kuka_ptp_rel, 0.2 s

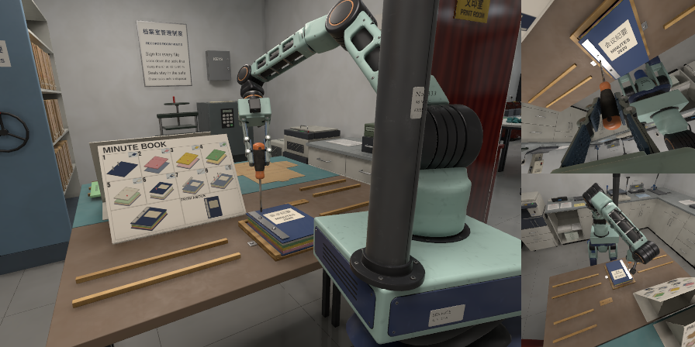R joints 5 47 41 75 -6 98 -139, 417 204 233, -62 5 -78, -10 -99 1, 31. Torso joints 404. Base. Camera -381 355 411, 95 -18 -27, -20 -98 -3

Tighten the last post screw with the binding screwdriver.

PTP_REL {A1 -4.38, A2 2.75, A3 1.18, A4 -4.29, A5 -6.80, A6 5.56, A7 -7.99}
GRIP(0.5)
